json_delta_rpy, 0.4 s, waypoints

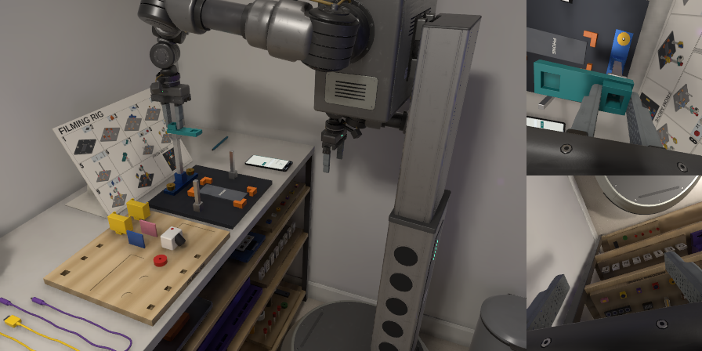R 226 -222 26, 0 0 -100, 0 100 0, 110. L 601 152 230, -4 4 -100, 99 11 -3, 29. Base. Camera -258 1043 703, 46 -75 -48, -86 -51 -2

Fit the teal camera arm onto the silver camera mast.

{"right": {"position": {"x": -0.1, "y": 0.3, "z": 0.2}}, "left": {"position": {"x": 3.1, "y": -3.7, "z": -8.6}, "rotation": {"roll": -1.8, "pitch": -1.9, "yaw": 0.0}, "grip": 0.00}, "base": {"forward": 0.1, "left": 0.0, "turn_left": 0.0}}
